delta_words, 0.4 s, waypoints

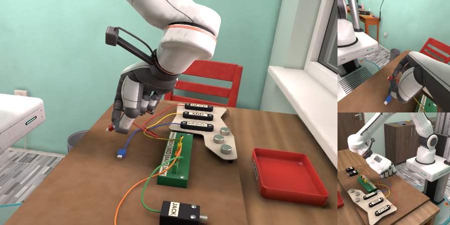R -104 287 564, -36 93 -8, -23 -1 97, 0, tips 24 51 155, 26 80 156, 9 64 89, -14 60 79, -31 60 72. Base. Camera 1106, 2 40 92, 100 -6 0

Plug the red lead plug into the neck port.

R right 65 up 37 near 8 tipaway 4 cw 9 tipright 27 open 1t501509496i501491496m500500500r500500499l501500500 B500500500
